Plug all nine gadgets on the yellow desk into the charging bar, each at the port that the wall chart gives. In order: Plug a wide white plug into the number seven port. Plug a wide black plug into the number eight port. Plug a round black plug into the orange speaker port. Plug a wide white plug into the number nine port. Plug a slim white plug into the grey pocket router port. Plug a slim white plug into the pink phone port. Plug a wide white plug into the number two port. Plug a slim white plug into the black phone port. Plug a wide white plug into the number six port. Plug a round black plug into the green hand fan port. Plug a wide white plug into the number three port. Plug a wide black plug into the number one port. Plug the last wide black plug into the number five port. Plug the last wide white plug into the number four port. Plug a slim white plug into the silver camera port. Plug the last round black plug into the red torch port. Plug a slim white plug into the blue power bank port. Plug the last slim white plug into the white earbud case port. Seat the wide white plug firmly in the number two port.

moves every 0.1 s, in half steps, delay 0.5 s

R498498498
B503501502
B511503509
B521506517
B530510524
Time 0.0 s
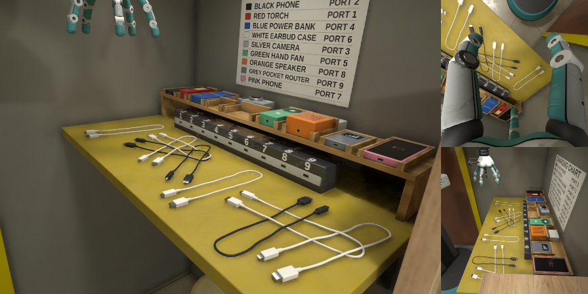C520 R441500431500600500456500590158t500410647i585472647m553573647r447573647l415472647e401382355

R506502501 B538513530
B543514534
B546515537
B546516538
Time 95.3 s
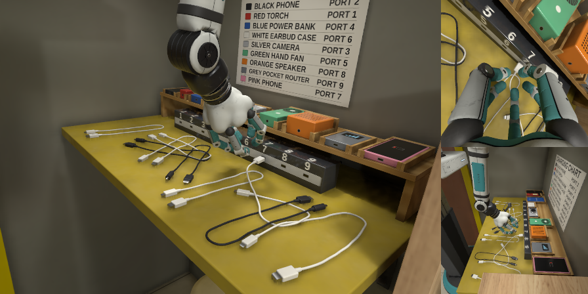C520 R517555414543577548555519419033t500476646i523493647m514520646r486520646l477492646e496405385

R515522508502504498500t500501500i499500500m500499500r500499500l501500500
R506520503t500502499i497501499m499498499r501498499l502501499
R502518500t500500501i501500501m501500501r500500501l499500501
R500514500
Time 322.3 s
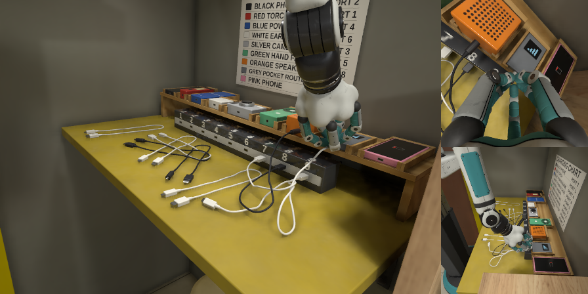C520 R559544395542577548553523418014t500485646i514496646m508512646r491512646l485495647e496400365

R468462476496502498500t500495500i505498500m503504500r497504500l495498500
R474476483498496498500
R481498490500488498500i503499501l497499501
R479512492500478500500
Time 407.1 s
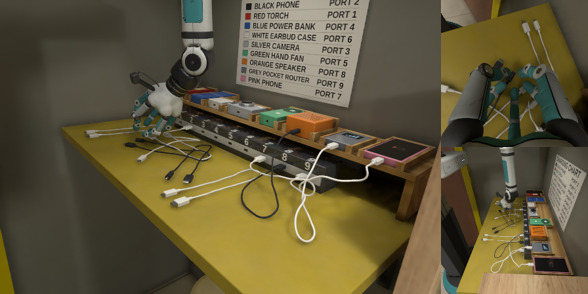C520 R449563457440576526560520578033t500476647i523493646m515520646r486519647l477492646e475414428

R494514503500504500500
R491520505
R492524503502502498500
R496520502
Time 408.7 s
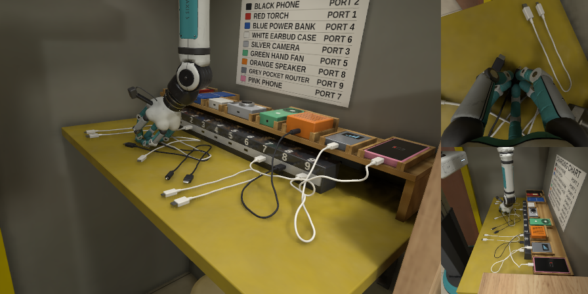C520 R450571457443576530564519574015t500484647i516495646m510514647r496511644l489493644e476423429

Ri494502497m495496497l503505498
Rt500505497m495495497
hold
hold
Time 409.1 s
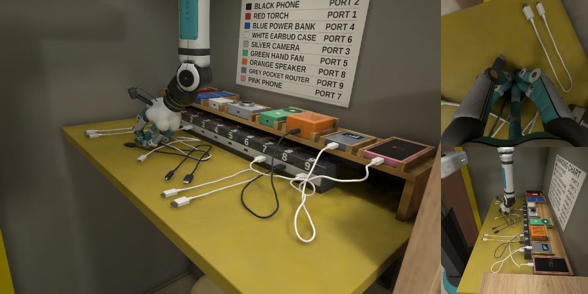C520 R450572457443576530564519574009t500486646i513496645m509510645r496510644l491493643e476423429

hold
hold
hold
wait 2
R498500498
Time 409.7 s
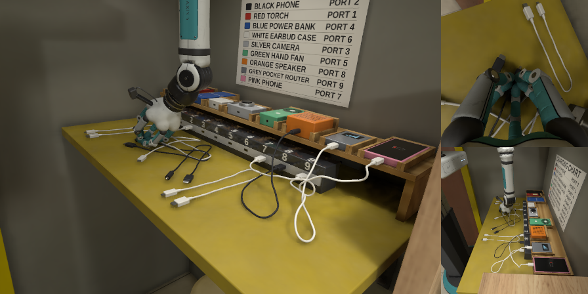C520 R450572457443576530564519574008t500487645i512496645m508509645r496510644l491494643e476423429

R498496498
R500490498t500504498
R500482498
R498480496
R498480498
R500480498
R498482498
R498488498
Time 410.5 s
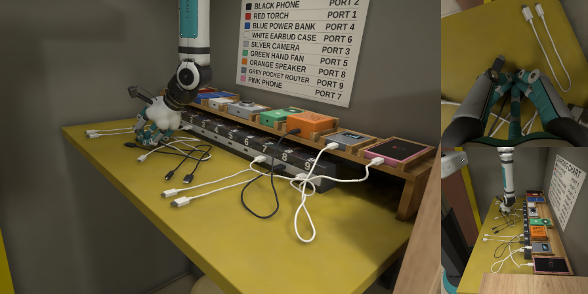C520 R450570457443576530564519574008t500487645i510496644m507509645r495511644l490494644e476421428

hold
hold
hold
hold
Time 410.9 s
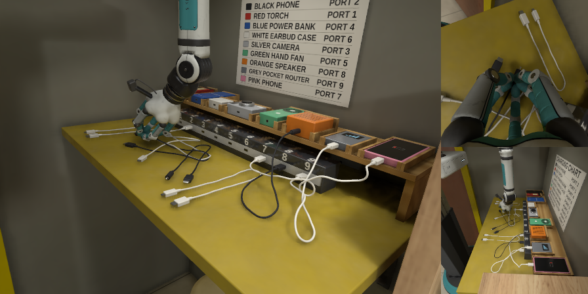C520 R450566457443577530564519574008t500487645i510496644m507509645r495511644l490494644e475417428

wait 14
R501496492500494500500
R502494486500486500500
R502492478500476500500
R505490470500468500500
R506488466498464500500
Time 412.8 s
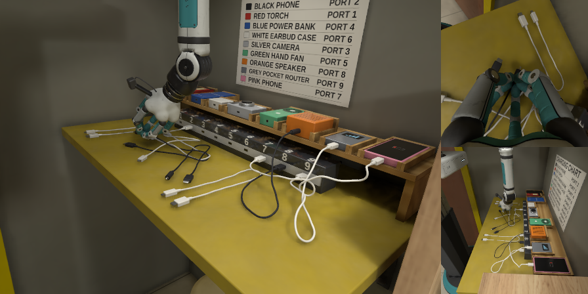C520 R449566457443576530564519574008t500487645i510496644m507509645r495511644l490494644e475417428

R506488466498462500500
R506490468500462500500
R504490466500462500500
R504490466500462500500
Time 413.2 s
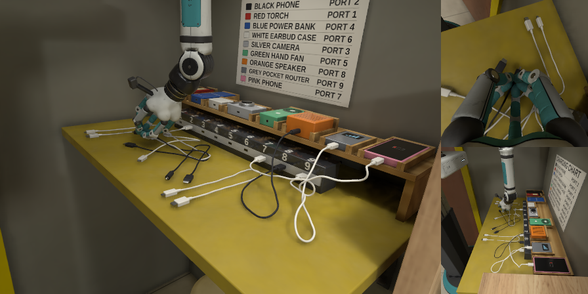C520 R450564454439576522554519582008t500487645i510496644m507509645r495511644l490494644e476416427

R507490471500462500500
R509494473498462500500
R511498473498462500500
R511502473500462500500
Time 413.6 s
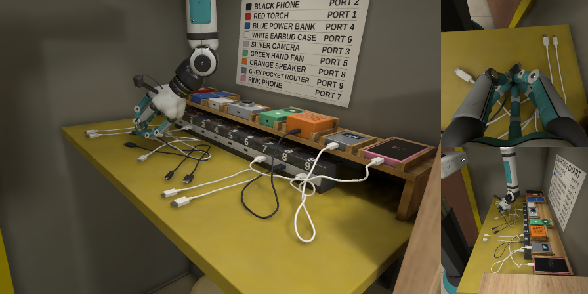C520 R451562446436577503528520594008t500487645i510496644m507509645r495511644l490494644e475415428

R513502475500464500500
R513502475500464500500
R513502475500462500500
R513502475500462500500
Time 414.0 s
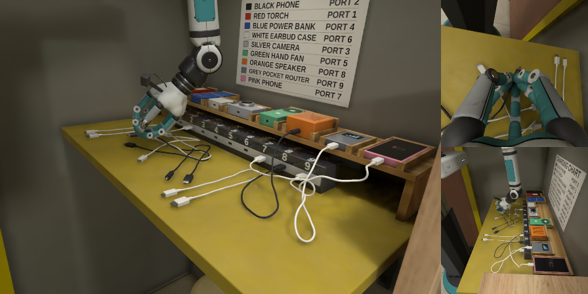C520 R453561440438577484500520598008t500487645i510496644m507509645r495511644l490494644e473415430

R513502475500462500500
R511502475500462498500
R513502475500462498500
R515504476500464500500
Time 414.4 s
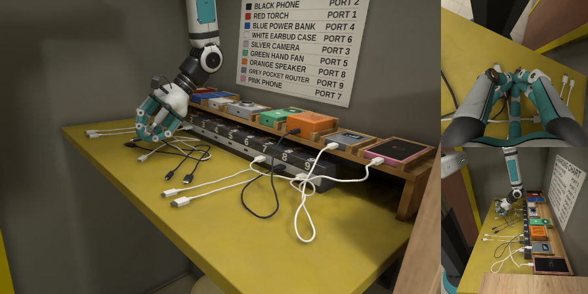C520 R456562434444576468473520594008t500487645i510496644m507509645r495511644l490494644e471417432

R517508474500464500500
R519514476500464500500
R519520478500466500500
R514522483498476498500
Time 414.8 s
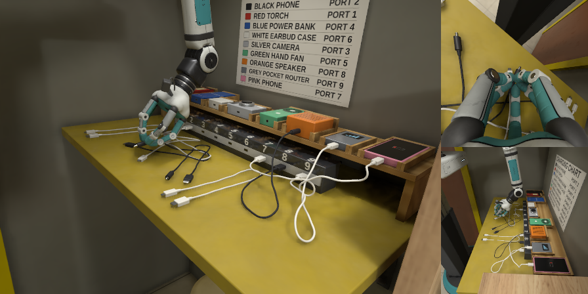C520 R459563429456577453447519582008t500487645i510496644m507509645r495511644l490494644e468417435

R507522489500486498500
R503516492
R500510496500498500500
R500504498
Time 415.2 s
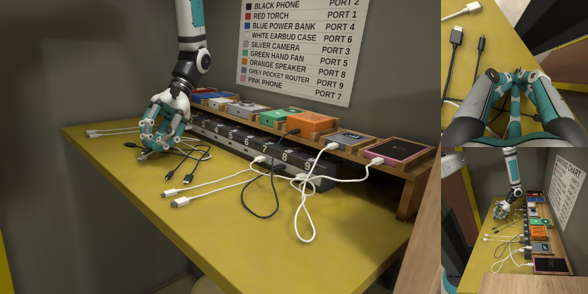C520 R464565423470576443426519565008t500487645i510496644m507509645r495511644l490494644e466420437

hold
hold
hold
hold
